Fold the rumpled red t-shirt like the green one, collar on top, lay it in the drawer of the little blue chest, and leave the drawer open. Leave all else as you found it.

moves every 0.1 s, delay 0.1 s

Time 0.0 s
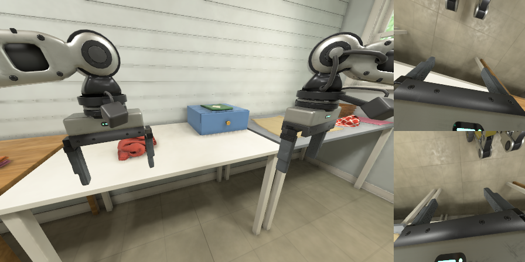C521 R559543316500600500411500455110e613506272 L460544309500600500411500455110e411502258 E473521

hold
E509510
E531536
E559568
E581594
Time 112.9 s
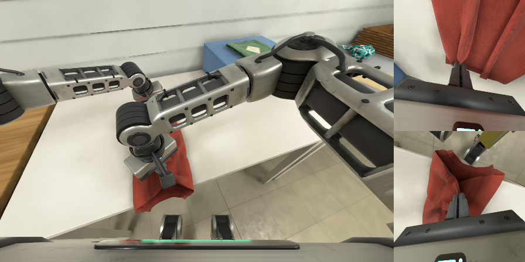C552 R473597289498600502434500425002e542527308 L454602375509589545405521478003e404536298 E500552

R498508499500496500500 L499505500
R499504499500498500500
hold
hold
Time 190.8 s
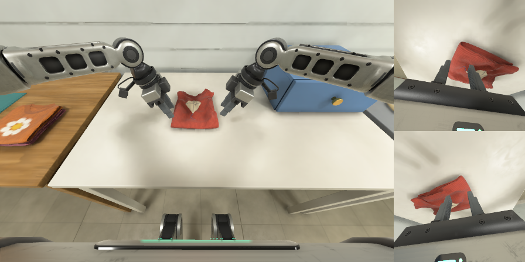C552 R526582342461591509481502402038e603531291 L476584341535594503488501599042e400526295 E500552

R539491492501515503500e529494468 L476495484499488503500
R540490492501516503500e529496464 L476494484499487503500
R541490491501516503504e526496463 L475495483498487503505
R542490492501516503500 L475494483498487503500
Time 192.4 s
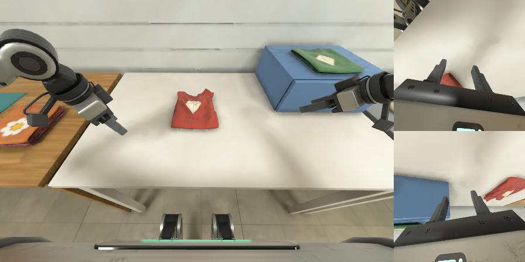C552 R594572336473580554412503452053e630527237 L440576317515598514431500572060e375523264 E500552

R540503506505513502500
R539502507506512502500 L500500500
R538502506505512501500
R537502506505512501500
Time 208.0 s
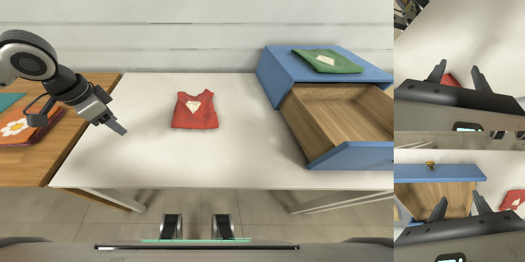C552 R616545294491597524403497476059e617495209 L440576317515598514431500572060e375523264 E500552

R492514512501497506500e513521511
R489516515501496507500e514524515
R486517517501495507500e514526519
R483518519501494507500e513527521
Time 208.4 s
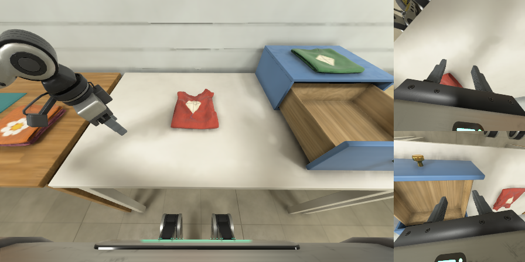C552 R613551299481595525405489471059e623505213 L440576317515598514431500572060e375523264 E500552

R478518522501492508500e512528525
R473518524501491508500e510528530
R469517526501490507500e508528535
R465516527501489506500e507528539
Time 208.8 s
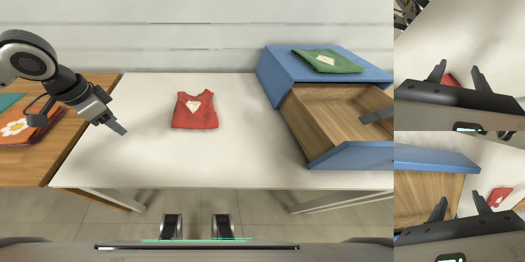C552 R603559309467592523411478461059e628516224 L440576317515598514431500572060e375523264 E500552

R460514528501488505500
R455511528501487504500
R452509527501485503500e494521549
R449506526501484501500e490514550
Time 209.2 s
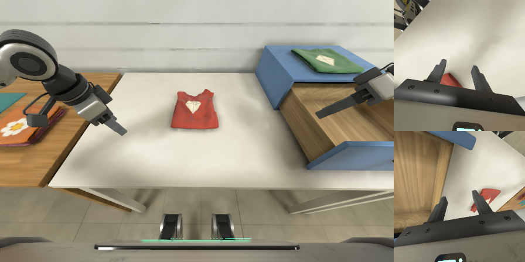C552 R586565321457588517421472445059e629528243 L440576317515598514431500572060e375523264 E500552

R446503524502484499500e485509551
R445501521502484498500e481506550
R445499517502484496500e477501549
R445497514503484494500e473494548
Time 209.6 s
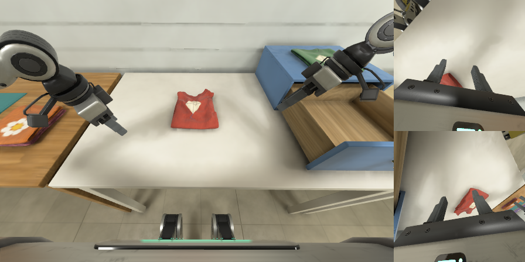C552 R563567331454588507437473427059e623533265 L440576317515598514431500572060e375523264 E500552

R446496511504484493500e470490545
R448495509505485493500e468489540
R451494506506485492500e467486537
R454494504506486490500e465483532
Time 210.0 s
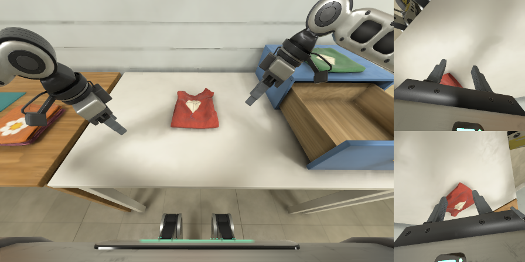C552 R540565336462593502454483413059e610529285 L440575317515598514431500572060e375523264 E500552

R458495502506487490500e464481528
R462494500506488490500e465480523
R466495499507489490500e466482519
R470496499507490490500e468482515
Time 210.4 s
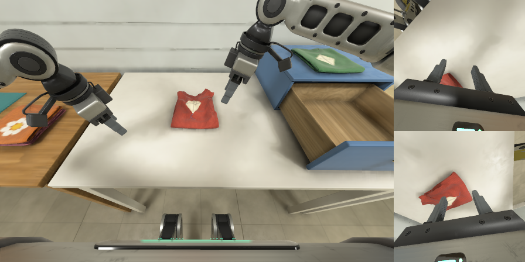C552 R521563338476597504472497404059e594521298 L440576317515598514431500572060e375523264 E500552

R474496499506491491500e471482511
R478496498506493492500e474484508
R481497498506494493500e477487506
R485498498505495494500e481488504
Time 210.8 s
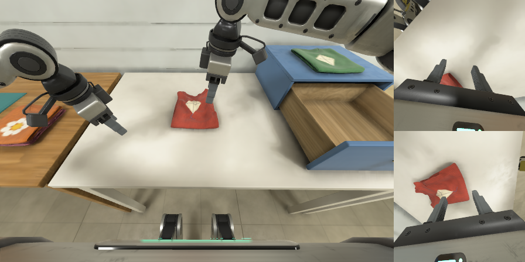C552 R509561337489599511486509401059e581514303 L440576317515598514431500572060e375523264 E500552

R488498499504496495500
R491499499503497496500
R494499500502498497500
R498499500
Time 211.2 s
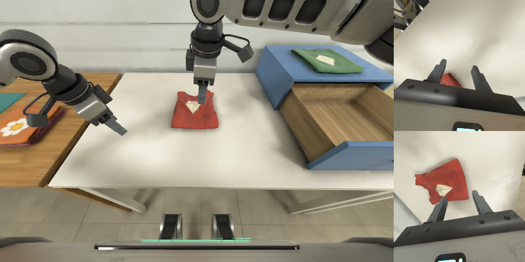C552 R504561336497599517493516402059e574510305 L440576317515598514431500572060e375523264 E500552

hold
hold
R499507501500499500497
R497514501500499500494
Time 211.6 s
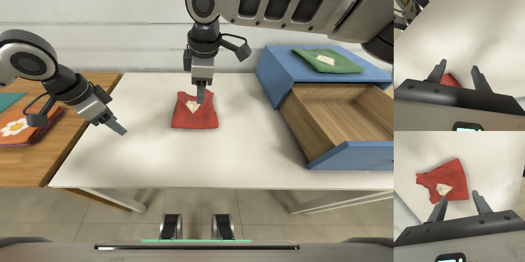C552 R503560337498598518494517402059e573510305 L440576317515598514431500572060e375523264 E500552

R496520502
R496524503501499499497
R496527503e495510503
R496529503500499499496e494510503
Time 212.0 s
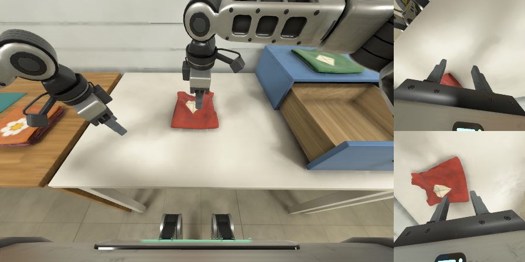C552 R502568337498598518495518402050e571514306 L440576317515598514431500572060e375523264 E500552

R495530503500499499500
R495530504501499499497
R496528503
R496525503500499499497
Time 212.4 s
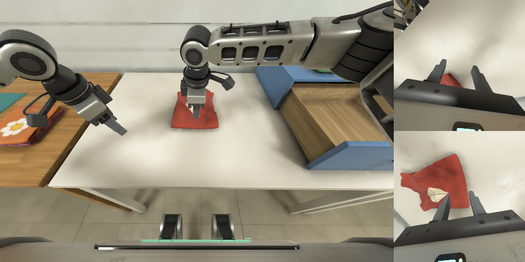C552 R500581339500598518497518402043e568519308 L440576317515598514431500572060e375523264 E500552

R497521503
R497516502
R498509501501500500500
hold
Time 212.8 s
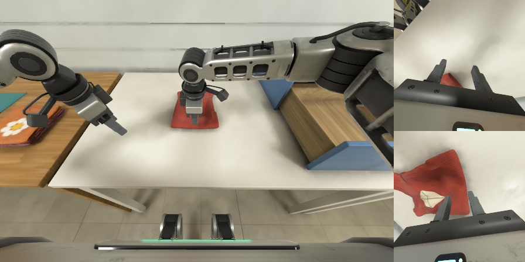C552 R498591340500598518498518402040e566524308 L440576317515598514431500572060e375523264 E500552

hold
hold
R500504499499500500500
R500509499498500500500
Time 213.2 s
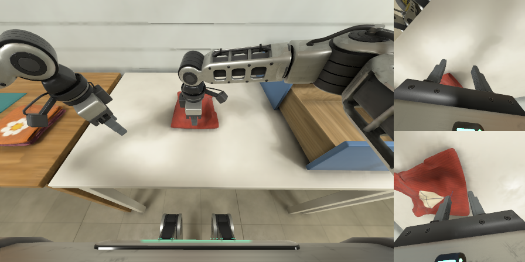C552 R498592340500598519498519402040e565525308 L440576317515598514431500572060e375523264 E500552

R500513499497500500500
R499514499496500500500
R499514499497500500500
R499514498497500500500
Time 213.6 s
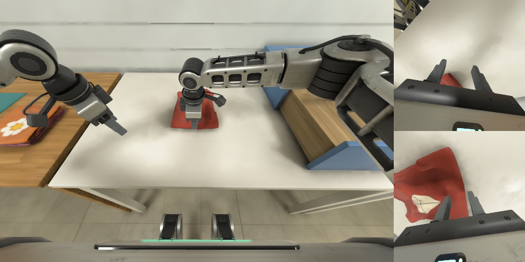C552 R498597340500599514498514401040e564528309 L440576317515598514431500572060e375523264 E500552

R500511499
R500508500
R500507500e499500500
R500507500
